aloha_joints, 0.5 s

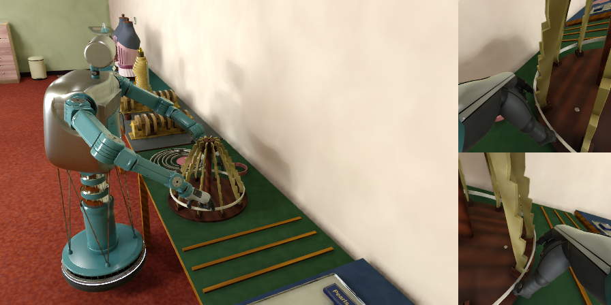R joints 88 55 -117 78 -108 14 -125, 590 -336 65, 3 34 -94, 99 -11 0, 64, tips 16 -9 122, 16 96 126, 6 43 74. L joints 68 15 -79 64 44 -41 59, 628 19 65, -3 -33 -94, -100 10 0, 64, tips 16 9 122, 16 -96 126, 6 -43 75. Torso joints 278. Base. Camera 658 -1591 950, 3 90 -44, 100 -1 4
[1.184, 0.270, -1.375, 1.118, 0.760, -0.719, 1.031, 0.67, 0.016, 0.009, 0.122, 0.016, -0.096, 0.126, 0.006, -0.043, 0.075, 1.534, 0.958, -2.042, 1.370, -1.894, 0.237, -2.183, 0.67, 0.016, -0.009, 0.122, 0.016, 0.096, 0.126, 0.006, 0.043, 0.074, 0.278, 0.000, 0.000, 0.000]

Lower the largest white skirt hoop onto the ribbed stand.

[1.175, 0.253, -1.377, 1.093, 0.759, -0.699, 1.024, 0.64, 0.019, 0.008, 0.122, 0.017, -0.093, 0.127, 0.006, -0.043, 0.075, 1.519, 0.944, -2.043, 1.353, -1.888, 0.222, -2.186, 0.64, 0.020, -0.008, 0.123, 0.018, 0.093, 0.127, 0.006, 0.044, 0.075, 0.278, 0.000, 0.000, 0.000]
